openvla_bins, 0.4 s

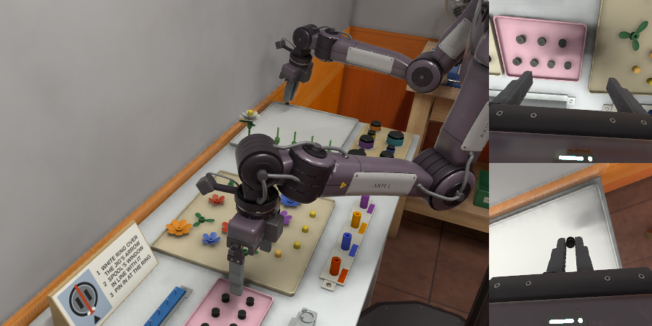R 142 -213 1543, -20 77 60, 64 -36 68, 13. L 13 176 826, -4 86 51, 43 -44 79, 110. Base. Camera 662, 5 -86 -51

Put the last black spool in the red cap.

195 141 103 128 128 128 24 128 128 128 128 128 128 255 128 128 128
